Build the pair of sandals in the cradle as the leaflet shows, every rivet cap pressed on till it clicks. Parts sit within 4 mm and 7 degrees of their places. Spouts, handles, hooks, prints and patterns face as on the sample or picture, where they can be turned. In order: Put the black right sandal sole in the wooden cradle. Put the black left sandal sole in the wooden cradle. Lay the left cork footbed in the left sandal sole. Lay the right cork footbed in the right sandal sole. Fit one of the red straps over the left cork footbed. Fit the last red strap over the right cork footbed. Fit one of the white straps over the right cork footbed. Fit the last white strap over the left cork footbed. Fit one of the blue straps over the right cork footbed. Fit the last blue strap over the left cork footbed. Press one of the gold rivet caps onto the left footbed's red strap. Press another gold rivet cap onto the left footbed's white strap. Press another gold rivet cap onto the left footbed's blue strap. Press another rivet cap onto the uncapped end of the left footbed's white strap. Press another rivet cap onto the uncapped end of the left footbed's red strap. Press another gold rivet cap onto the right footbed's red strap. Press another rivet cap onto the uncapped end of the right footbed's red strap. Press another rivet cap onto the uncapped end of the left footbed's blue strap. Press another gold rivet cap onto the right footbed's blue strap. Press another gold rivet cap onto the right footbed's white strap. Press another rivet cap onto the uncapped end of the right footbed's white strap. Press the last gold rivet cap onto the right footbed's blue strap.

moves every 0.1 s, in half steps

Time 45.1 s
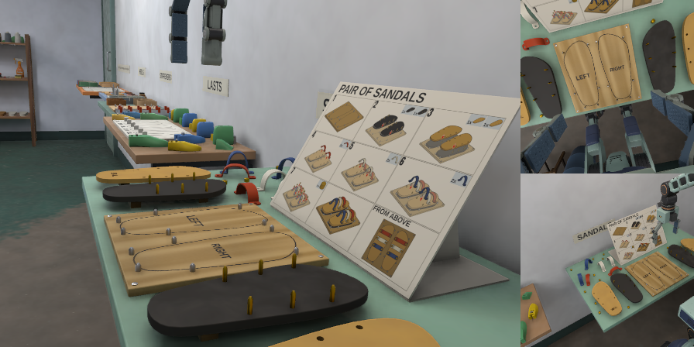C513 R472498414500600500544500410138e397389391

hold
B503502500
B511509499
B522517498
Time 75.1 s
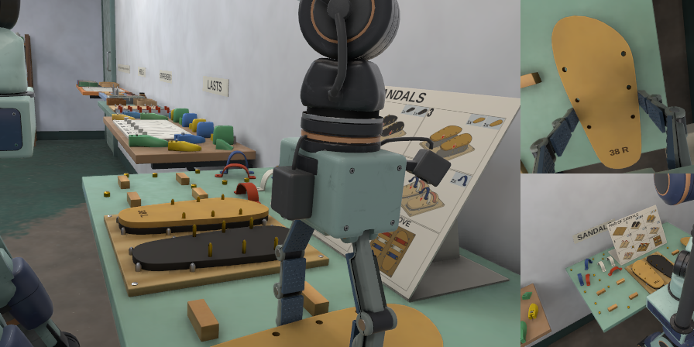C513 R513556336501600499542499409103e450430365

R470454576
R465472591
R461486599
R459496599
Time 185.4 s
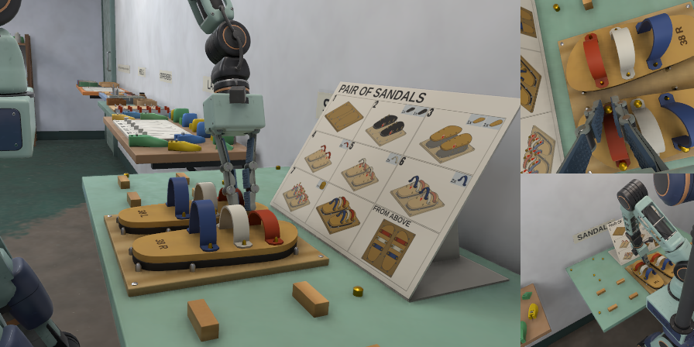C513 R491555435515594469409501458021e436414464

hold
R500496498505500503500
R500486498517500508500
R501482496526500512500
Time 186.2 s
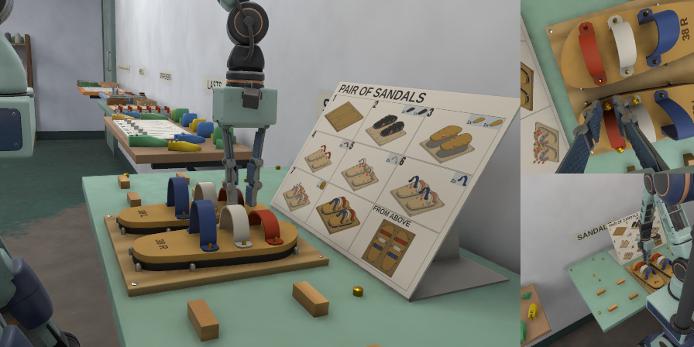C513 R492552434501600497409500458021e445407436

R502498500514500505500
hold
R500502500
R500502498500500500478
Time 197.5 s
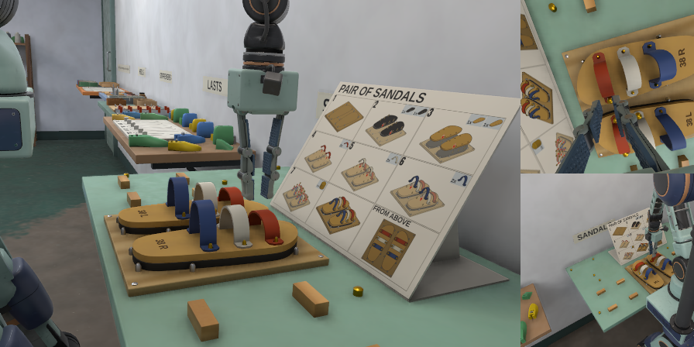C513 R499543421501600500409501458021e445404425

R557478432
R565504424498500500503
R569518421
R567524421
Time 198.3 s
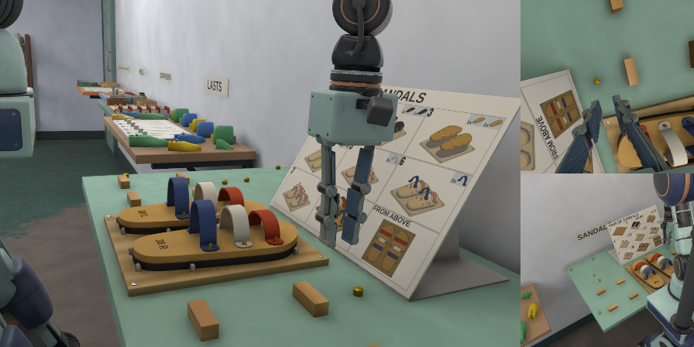C513 R528550387500600500409500458024e463422410

R547540447
R529536468
R513520486500500498500
hold
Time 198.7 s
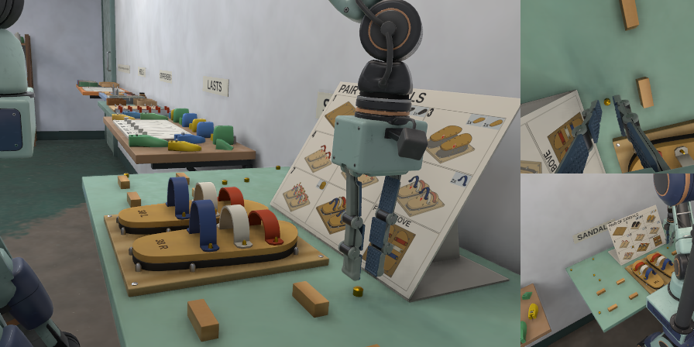C513 R533556381500600500409500458024e469431404

hold
hold
R500510502
R500522502
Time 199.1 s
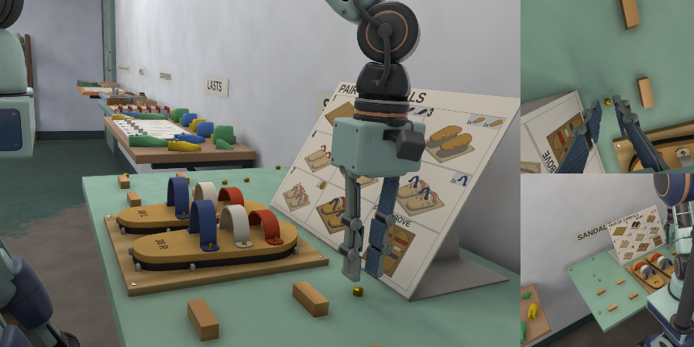C513 R533558381500600500409500458024e469431405

R500528502
R500528500
R500522500
R500516500
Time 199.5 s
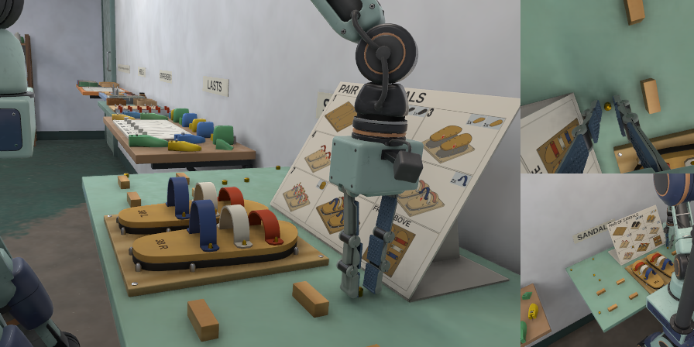C513 R533563382500600500409500458024e471435404

R500510500
hold
hold
R500498500500500500476
hold
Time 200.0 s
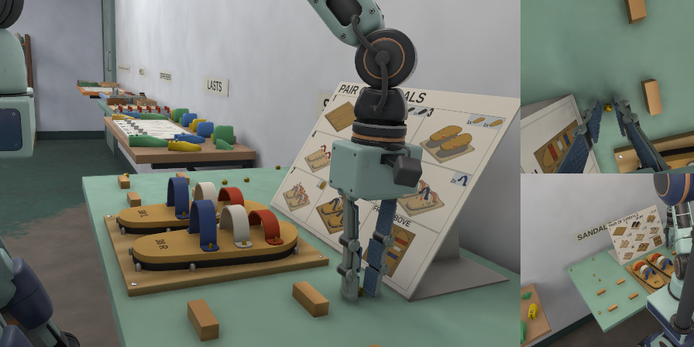C513 R533564381500600500409500458022e471436404

hold
hold
hold
hold
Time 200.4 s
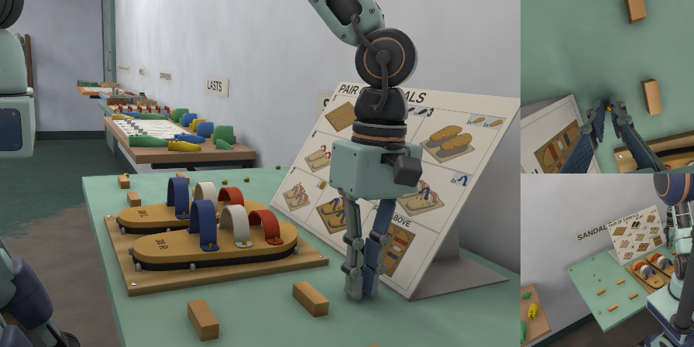C513 R533564381500600500409500458012e471436404

R497498503
R479486516
R458472531
R441458544
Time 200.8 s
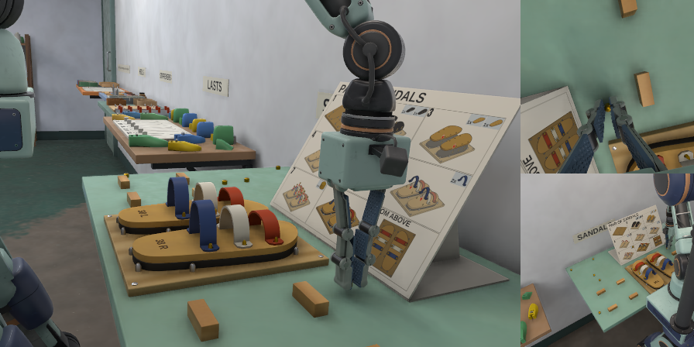C513 R529561385501600500409501458011e469430406

R430452551
R427452553
R427458553
R437478547
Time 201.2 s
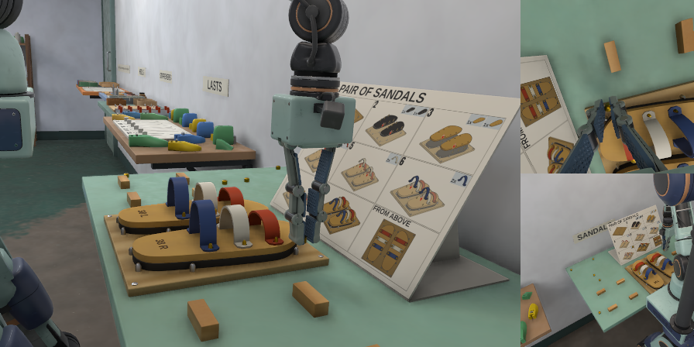C513 R513551397501600500409501458011e457414413

R453498534
R475504517
R493502504
R500500500
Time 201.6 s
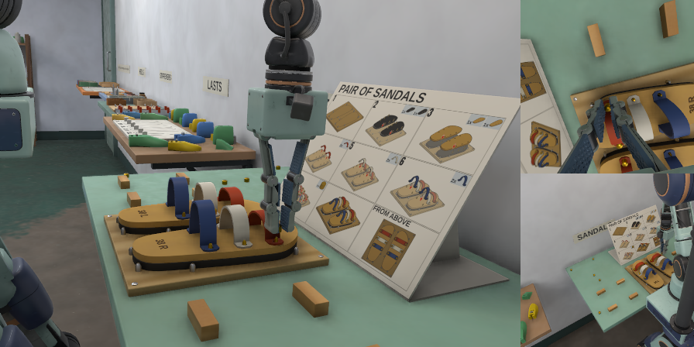C513 R507550401500600500409500458011e454411416

hold
hold
R499504502
R499508504
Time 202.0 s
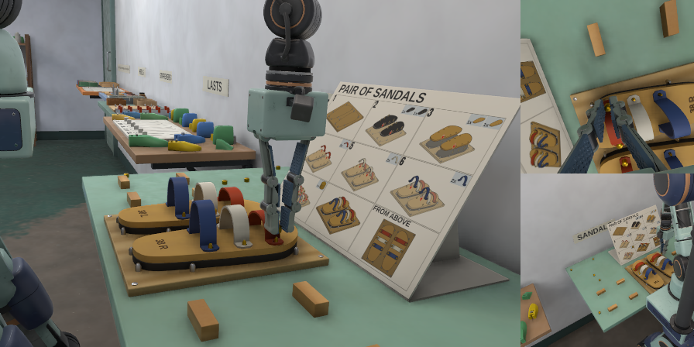C513 R507551401500600500409500458011e454412416

R499510504
R499510502
R500510500
R500512500
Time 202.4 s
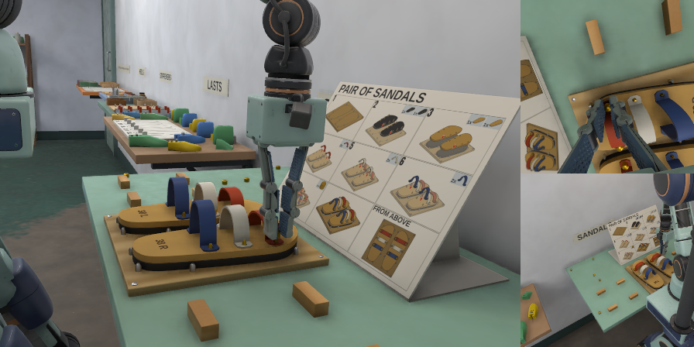C513 R506553402500600500409500458011e455413416

R502512500
R500510500
R500510500
R500514500
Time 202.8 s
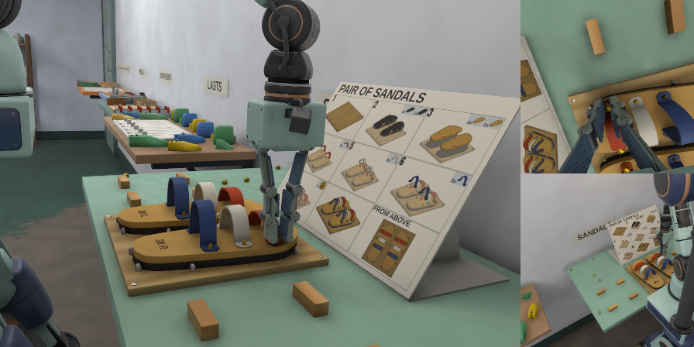C513 R507554402501600500409500458011e456414416

R500518500500500500500
R498524500
R500526500e512514491
R502502500
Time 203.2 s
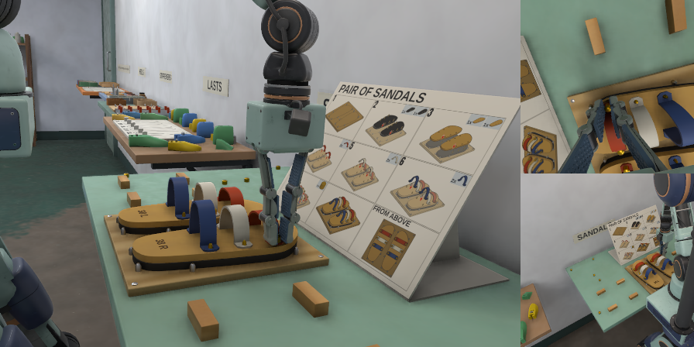C513 R507555402501600500409501459012e457414415

hold
R500500500
hold
hold
hold
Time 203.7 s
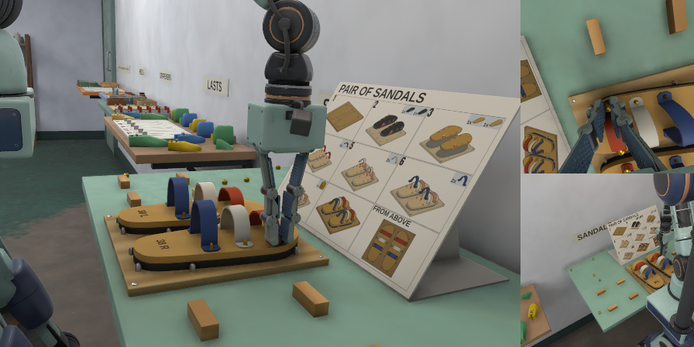C513 R507555402501600500409501458011e457414415

R498500500500500500510
hold
hold
hold
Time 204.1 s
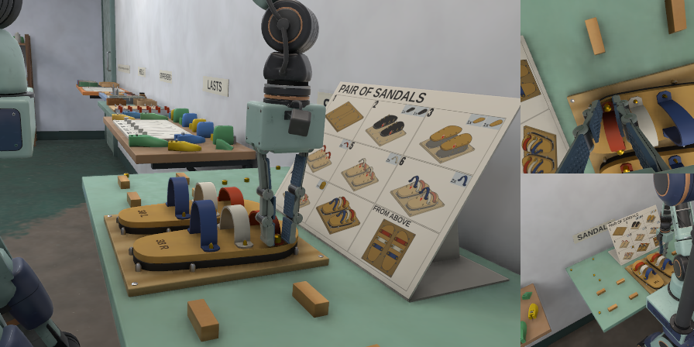C513 R506555402501600500409501458022e456414415

R500496500
R500476500
R499452504
R497436528
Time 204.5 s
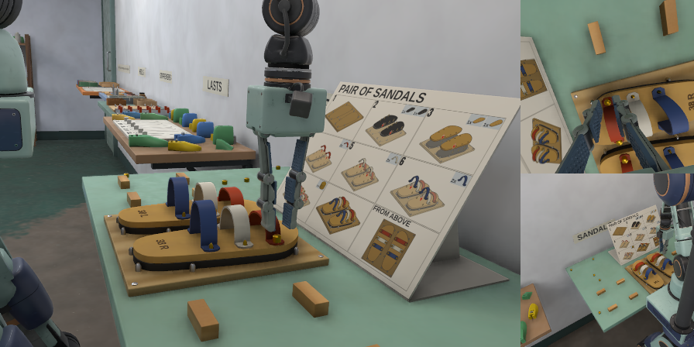C513 R506548403501600500409501458022e453410415

R493434555
R490458583
R487488598500500502503
R489508606
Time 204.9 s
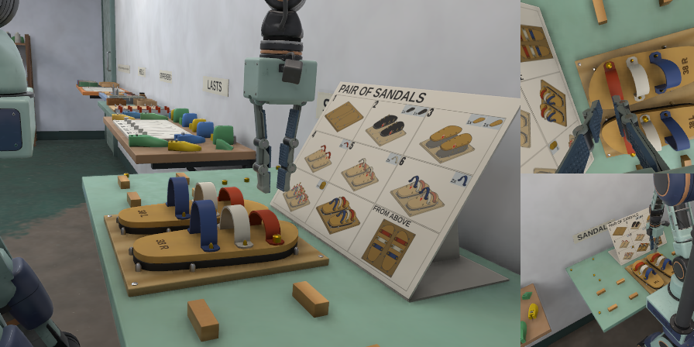C513 R504540422501600500409501458024e446405424

R489516604500500500500
R487518606
R487516604
R487516606
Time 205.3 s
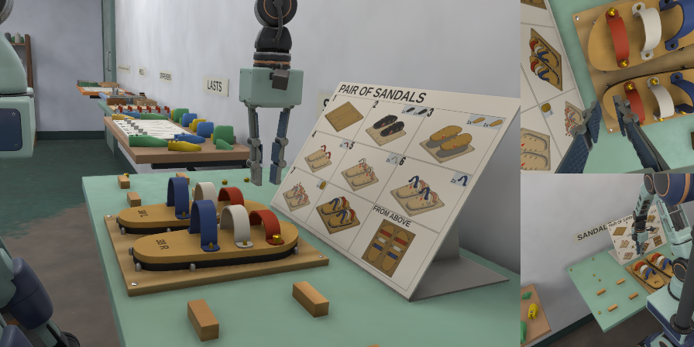C513 R501544445501600500409500458025e445407436

R487518606
R489516604
R487516604
R487516606
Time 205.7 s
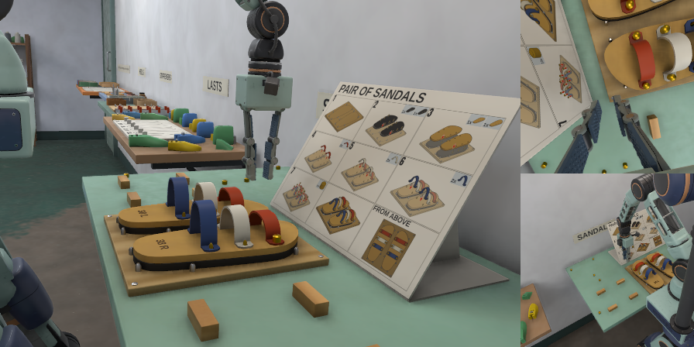C513 R498548469500600500409500458025e444411449

R487518606
R487518606
R489516604
R489516606
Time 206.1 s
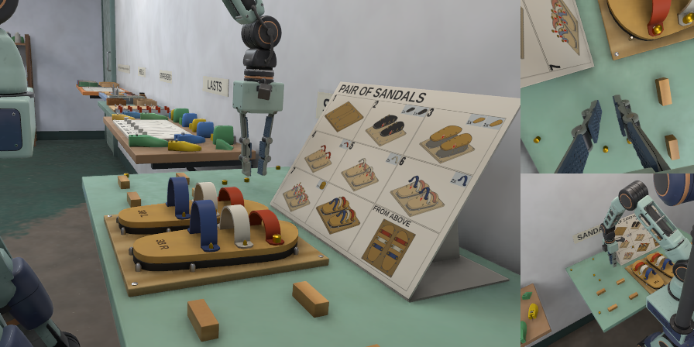C513 R496551489500600500409500458025e442417462

R487516604
R487516604
R488516602
R488516592
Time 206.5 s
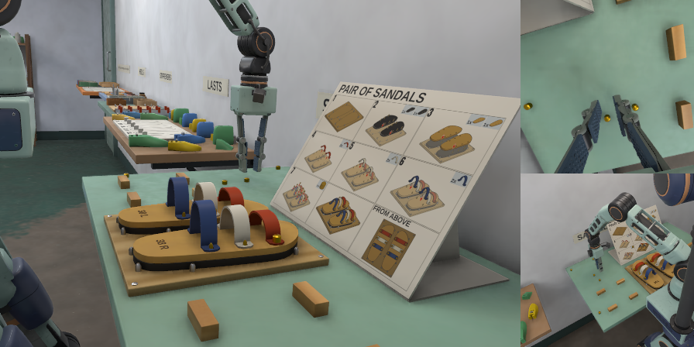C513 R493555515500600500409500458025e440427474

R491512572
R496506542
R498502515
R500500500
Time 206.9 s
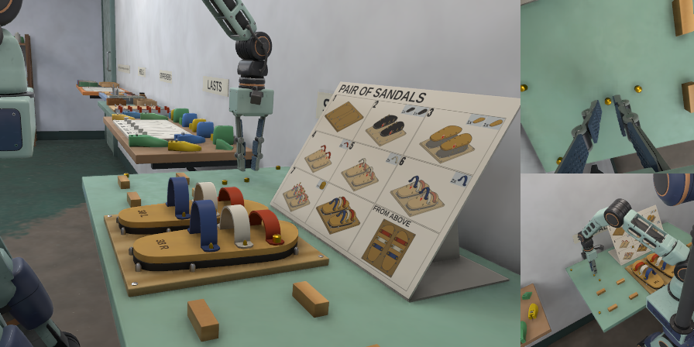C513 R492557523500600500409500458025e439432479

hold
hold
hold
R500510500
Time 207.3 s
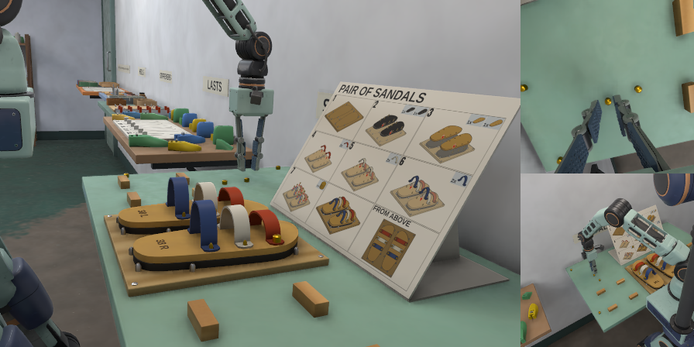C513 R492557523500600501409501458025e439432478

R500522500
R500528500
R500526500
R500522500
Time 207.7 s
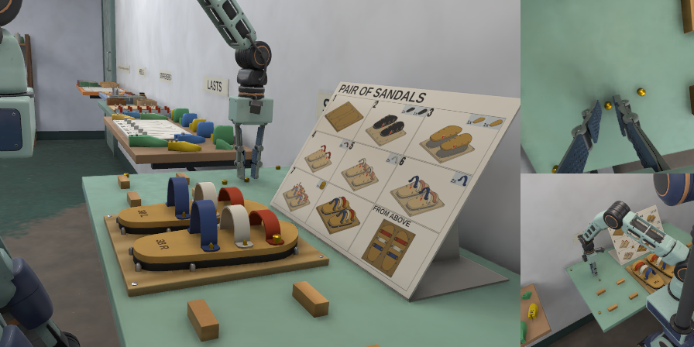C513 R492562523500600500409500458025e440435480

R502516500
R502508500
hold
hold
R500500500500500500475
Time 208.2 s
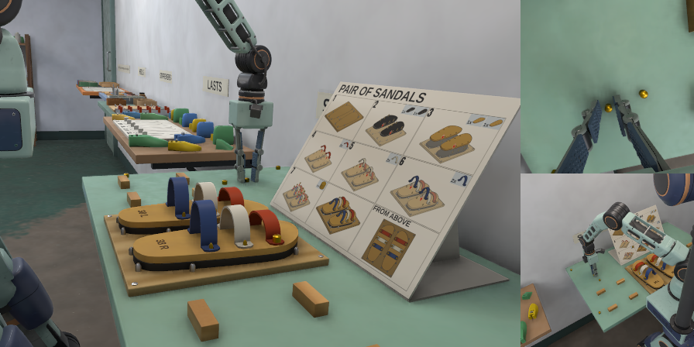C513 R492564523500600500409501458025e441436480

hold
hold
hold
hold
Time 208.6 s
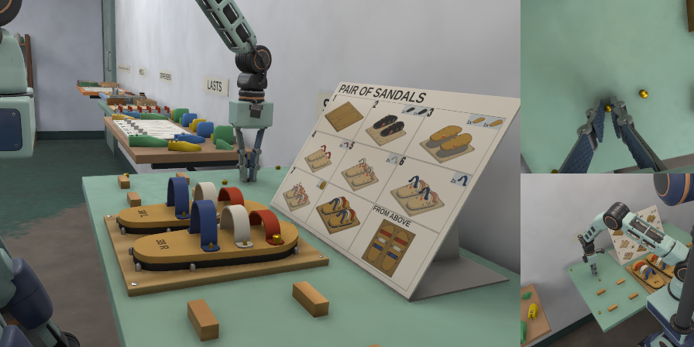C513 R492564523500600500409501458012e441436480

hold
R498496499
R495474487
R488450470
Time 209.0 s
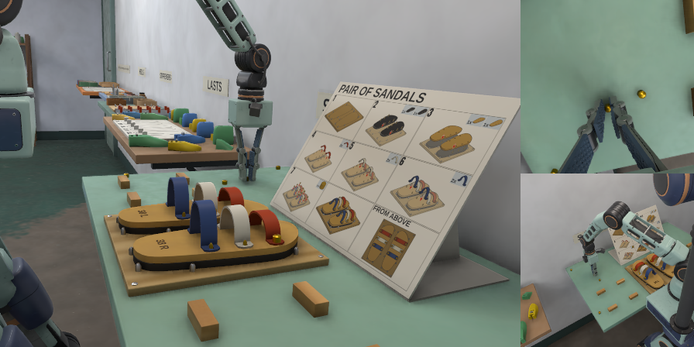C513 R492562522501600501409501458012e440434479

R478444444
R469454419
R464466408
R464472404
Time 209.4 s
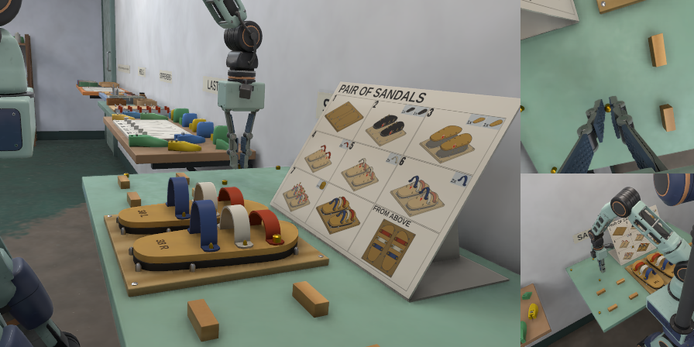C513 R485552506501600501409502458012e435418469

R464476404
R464478404
R463478402
R465478404
